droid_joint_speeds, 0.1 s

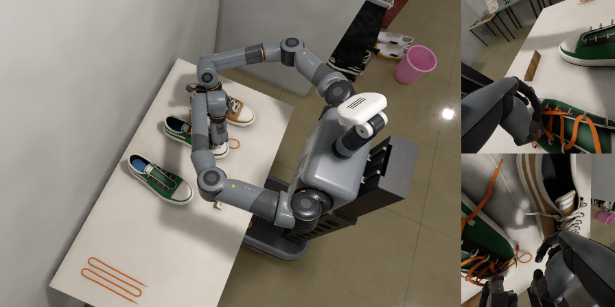R joints 56 50 -63 75 -76 103 -73, 457 -102 111, -57 70 -43, -19 -62 -76, 4, tips 17 32 107, 25 60 109, 6 44 75, -13 40 67. L joints 78 23 -81 73 -92 103 23, 468 -13 84, 22 -7 -97, 71 -68 21, 0, tips 17 -39 107, 24 -49 108, 6 -45 64, -14 -43 56. Torso joints 657. Base. Camera 324 526 1452, 3 -35 -93, -92 -38 11

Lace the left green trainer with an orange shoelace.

[0.00, 0.00, 0.00, 0.00, 0.00, 0.00, 0.00, 0.96, 0.000, 0.000, 0.000, 0.000, 0.000, 0.000, 0.000, 0.000, 0.000, 0.000, 0.000, 0.000, 0.01, 0.00, 0.00, -0.09, -0.01, 0.00, -0.09, 1.00, 0.000, 0.000, 0.000, 0.000, 0.000, 0.000, 0.000, 0.000, 0.000, 0.000, 0.000, 0.000, 0.000, 0.000, 0.000, 0.00]
